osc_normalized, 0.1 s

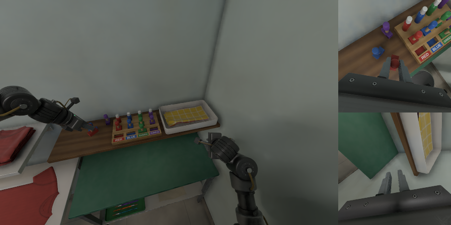R 534 -205 1084, 67 -4 -74, 74 -3 67, 18. L 582 408 1152, 42 -23 -88, -53 -85 -3, 22. Base. Head 0 41. Camera 134 1 1644, 75 0 -66, 0 -100 0

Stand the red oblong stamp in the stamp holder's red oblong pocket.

[0.000, 0.000, 0.000, 0.000, 0.000, 0.000, 0.66, 0.005, -0.050, -0.001, 0.007, 0.000, -0.104, 0.71, 0.000, 0.000, 0.000, 0.000, 0.000]
